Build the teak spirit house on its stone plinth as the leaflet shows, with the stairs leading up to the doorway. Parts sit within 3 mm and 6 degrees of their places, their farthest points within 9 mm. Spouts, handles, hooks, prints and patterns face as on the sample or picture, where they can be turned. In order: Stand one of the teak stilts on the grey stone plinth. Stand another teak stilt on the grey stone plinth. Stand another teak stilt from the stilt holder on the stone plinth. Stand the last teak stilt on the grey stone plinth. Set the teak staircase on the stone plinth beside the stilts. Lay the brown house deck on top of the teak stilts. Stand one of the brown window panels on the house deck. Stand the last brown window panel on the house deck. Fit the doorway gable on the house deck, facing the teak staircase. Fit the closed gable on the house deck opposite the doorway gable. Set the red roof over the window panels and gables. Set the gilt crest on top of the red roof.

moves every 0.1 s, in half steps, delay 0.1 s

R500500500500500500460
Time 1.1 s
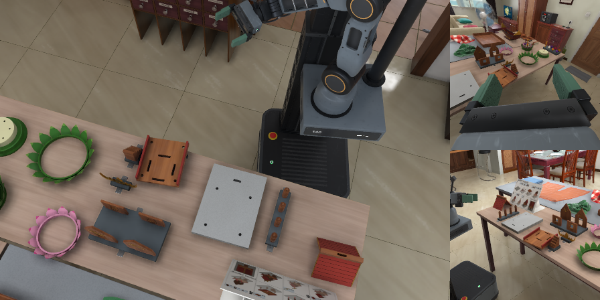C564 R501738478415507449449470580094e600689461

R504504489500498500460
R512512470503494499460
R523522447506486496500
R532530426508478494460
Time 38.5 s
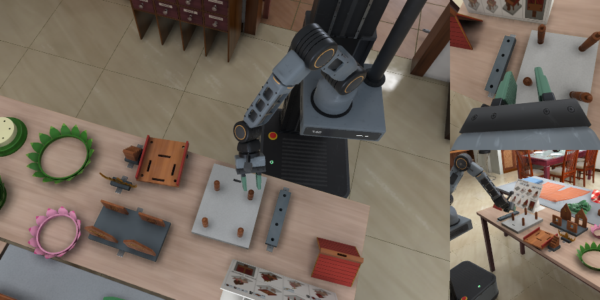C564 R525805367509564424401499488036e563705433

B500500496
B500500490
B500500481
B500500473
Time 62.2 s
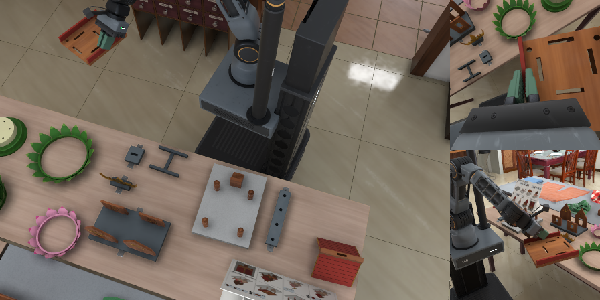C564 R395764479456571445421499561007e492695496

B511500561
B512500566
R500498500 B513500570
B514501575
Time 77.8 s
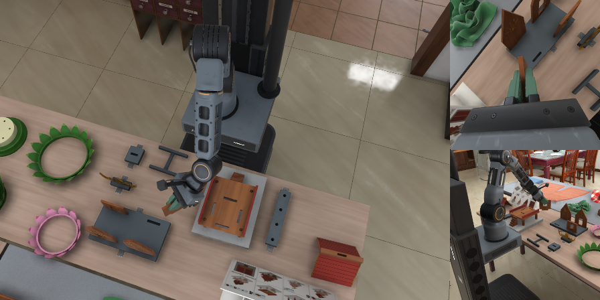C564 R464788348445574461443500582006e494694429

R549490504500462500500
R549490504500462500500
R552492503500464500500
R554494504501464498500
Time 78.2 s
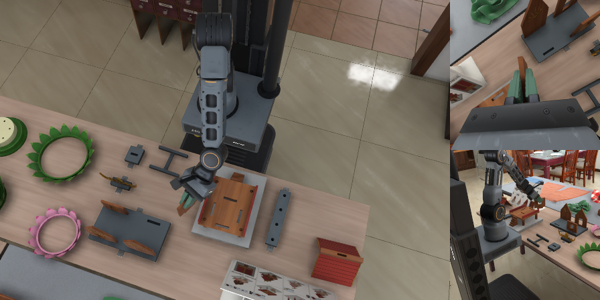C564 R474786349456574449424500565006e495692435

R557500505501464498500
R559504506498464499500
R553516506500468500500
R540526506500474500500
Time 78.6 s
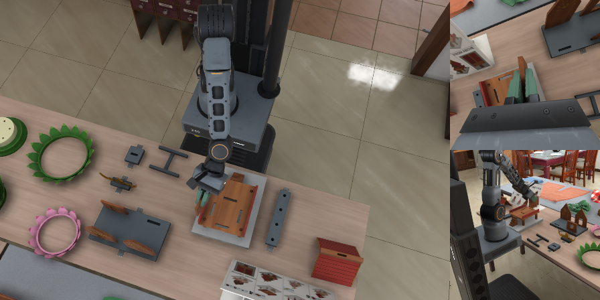C564 R487787350473574438408500540006e496691440

R525530502501480498500
R510530501501488498500
R502526501500494500500
R500520500
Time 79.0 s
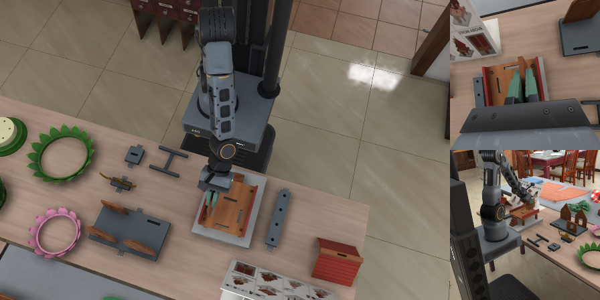C564 R492792351481574435404500528006e497691437

R500510500
hold
hold
R498508499
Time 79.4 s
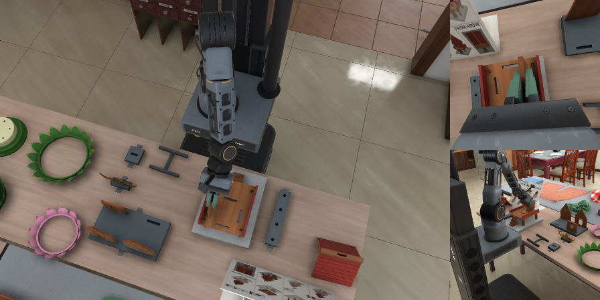C564 R492795350482574435404500527006e497692435

R498518499
R498522499
R500520500
R500518500
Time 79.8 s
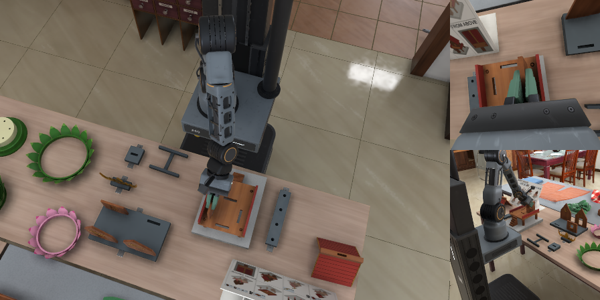C564 R492798350482574435404500527006e497693431

R500516500
R500510500
hold
hold
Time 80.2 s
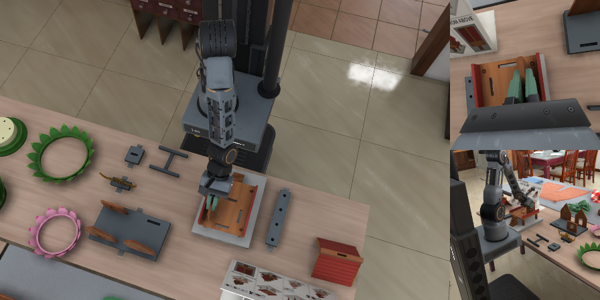C564 R492800350482574435404500527006e497694429

R500514500
R499520497
R499522497
R499520497499502502517
R500512500
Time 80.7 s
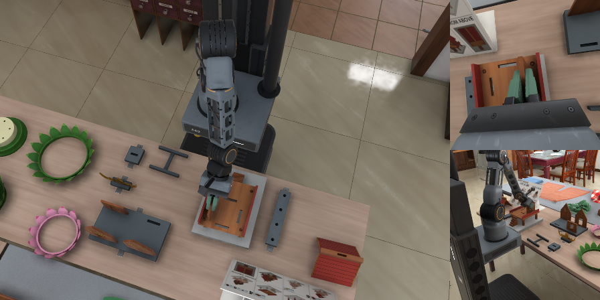C564 R492800350482574435404501527006e497694429

R500504500500500500500
R500502500
hold
hold
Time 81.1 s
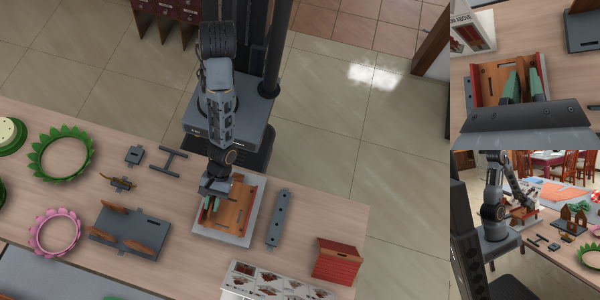C564 R492801350482574435404500527023e497694429

hold
hold
hold
R501486504
R503472510
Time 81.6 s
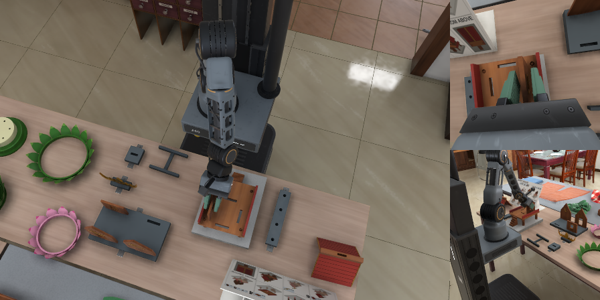C564 R492801350482574435404500527023e497694429

R504460512
R502454513500502500506
R492454510499506502500
R475460504499514502500
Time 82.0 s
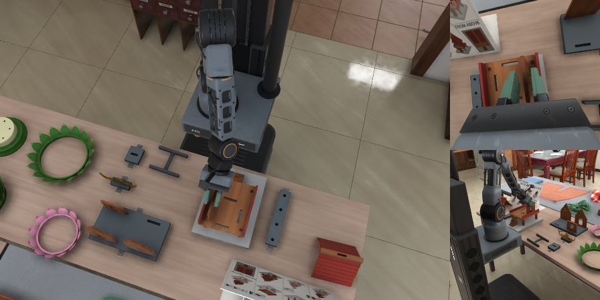C564 R492793353481574435404500528023e497691438

R448472499497524501500
R424484499497532501500
R419494502497536501500
R421500502497538501500
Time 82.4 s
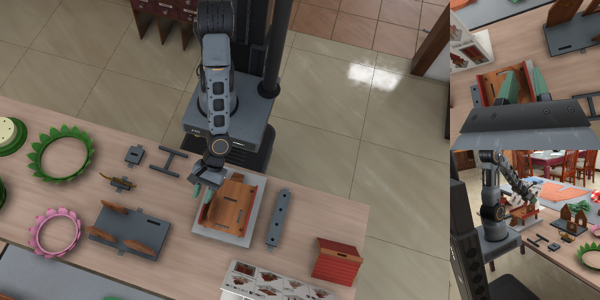C564 R480786353468573439411500546029e495690442

R427502502497536501500
R431506504497536503500
R434508502497538503500
R435508503499538504500
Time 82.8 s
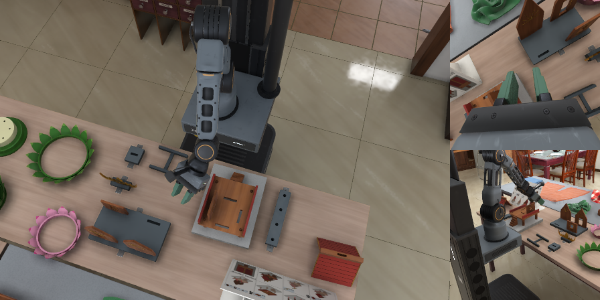C564 R464787353452571448427501569029e493691436

R437508504499536504500
R437508504499536504500
R439508504499536504500
R441510505499536504500
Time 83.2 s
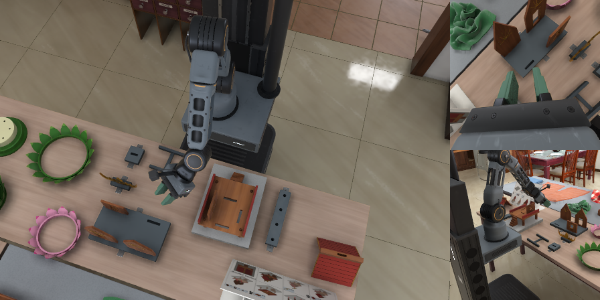C564 R452789354440570461446500584029e491693431

R439510504499536504500
R439510504499536504500
R439510504499536504500
R439512504499536504500
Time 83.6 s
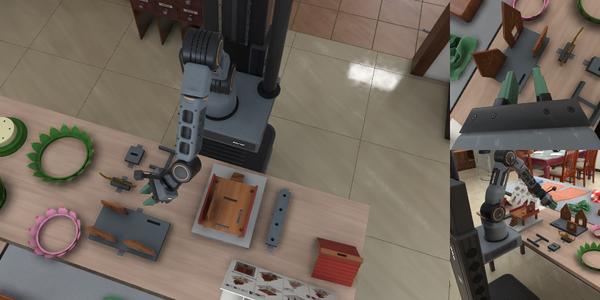C564 R437791355429568480474500597029e486698420

R437514504499538504500
R437516506499536504500
R435520505499536502500
R432526506501536503500
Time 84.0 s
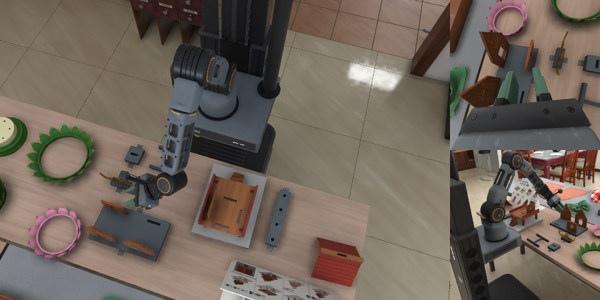C564 R425794355425566498498501600029e481703414

R435536505501536504500
R441544505501532504500
R461544503501522503500
R482538502499514502500
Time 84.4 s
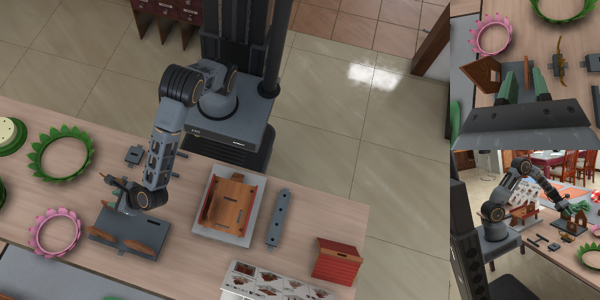C564 R411801356426564518524501597029e473713404

R496522501
R497506501500502500500
R499500502
hold
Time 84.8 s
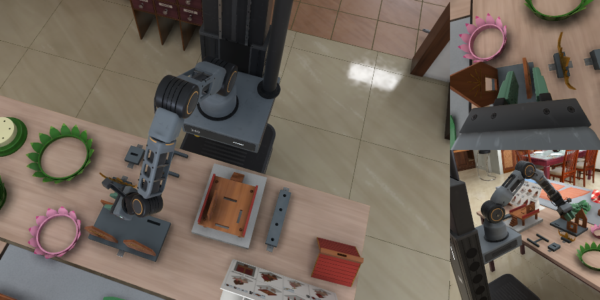C564 R409806356427564523531501595029e470717401

R500502500
R496512501
R491526501
R488536504
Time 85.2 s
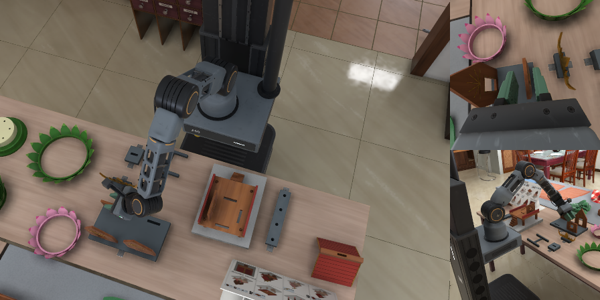C564 R408807356427564523531501595029e470718401

R486538504
R488534504
R490526503
R495514502
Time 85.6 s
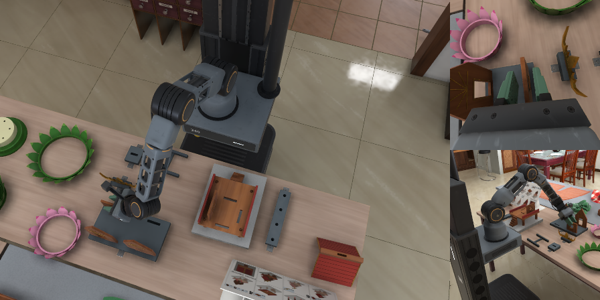C564 R405815357427564523531501595029e467723398

hold
hold
R500500500500498500470
hold
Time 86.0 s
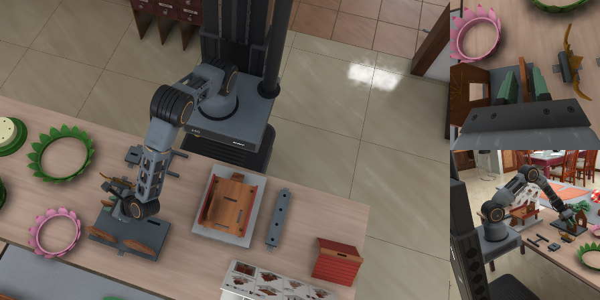C564 R405817357427564523530501595029e466724397

hold
hold
hold
hold
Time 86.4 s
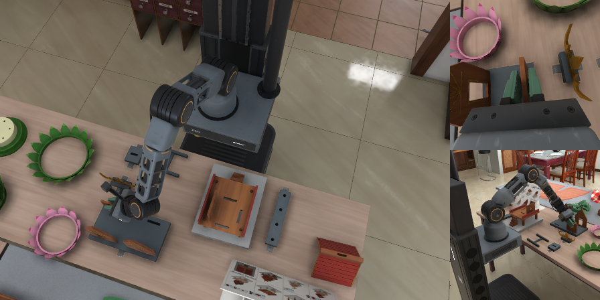C564 R405817357426564522530501595007e466724398

hold
hold
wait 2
R500484500
R500466500
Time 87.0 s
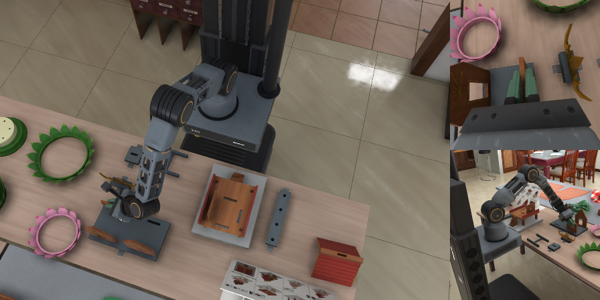C564 R405816357426564522530501595006e466723398

R503448499500496500500
R508436496500488500500
R525422494500480500500
R543414492500474500500
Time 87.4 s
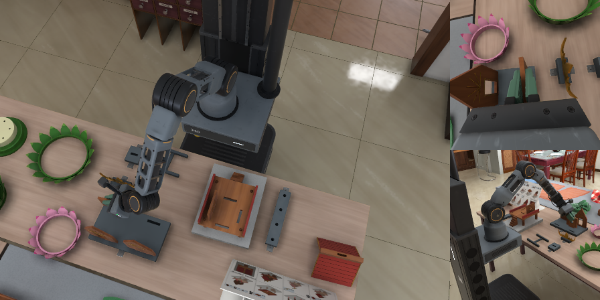C564 R407802357425564516522501598006e471713404

R563420488502468501500
R579432485502466501500
R588446484500464500500
R592458485500464500500
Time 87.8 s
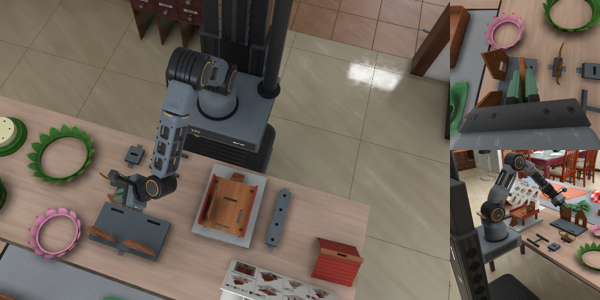C564 R424787354423563497496501600006e482701416

R589470487500464500500
R590476485500464500500
R592480485501462498500
R590482485501462498500
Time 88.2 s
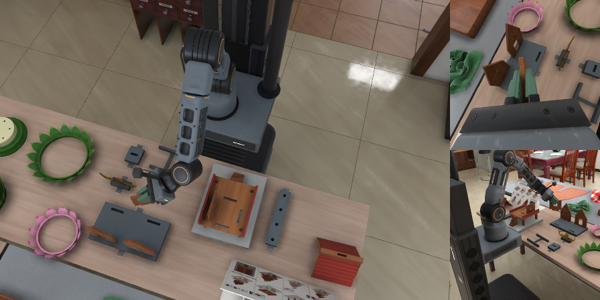C564 R444781352426563476469500595006e490695426

R589484487500464500500
R589484487500464500500
R590484485501462498500
R590484485499462497500
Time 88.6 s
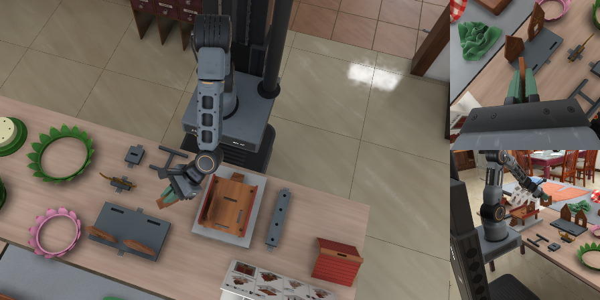C564 R463778349436564457444500583006e495692435

R592484485498464499500
R594486486500464500500
R598488485500462500500
R602492487501462498500
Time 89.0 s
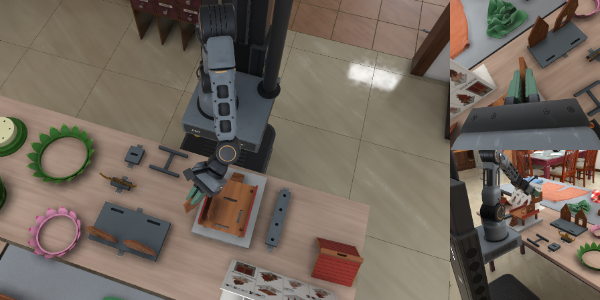C564 R484775347450563441424500565006e498690441

R606502486501462498500
R605514485500464500500
R598536487500466500500
R584556489501468498500
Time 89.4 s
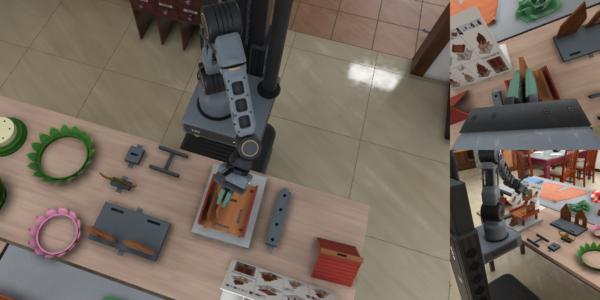C564 R503776345465563431410500545006e500690441

R558568492501474498500
R528568497500482500500
R511556499500490500500
R503542499
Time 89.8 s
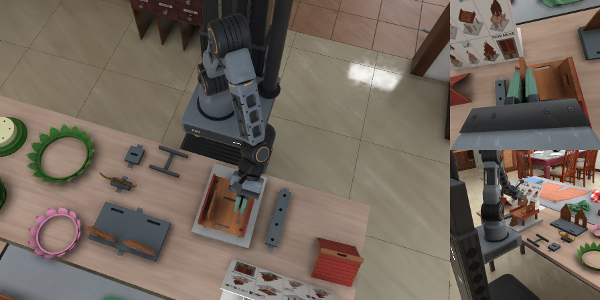C564 R514790344478563426404500529006e505693432

R500522500501498498500
hold
hold
R498500499
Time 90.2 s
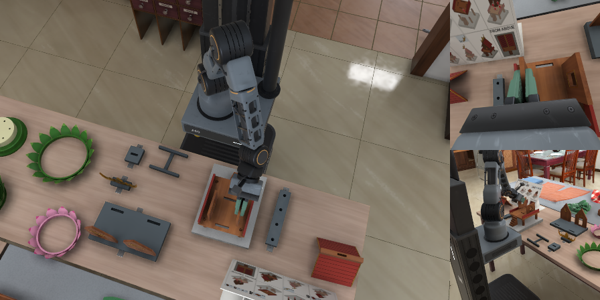C564 R514794344479564426404501527006e506695428

hold
R500502500
R500508500499500502500
R498516499
R498520499
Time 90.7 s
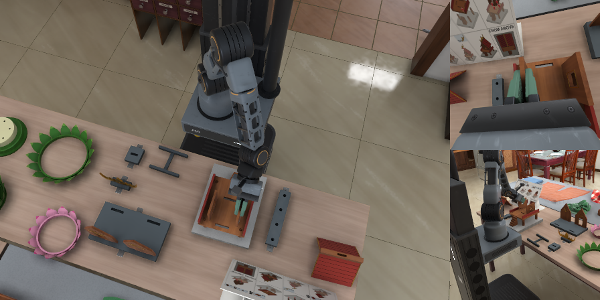C564 R514796344479563425404500527006e507696426

R500520500
R500518500
R500518500
R498512499
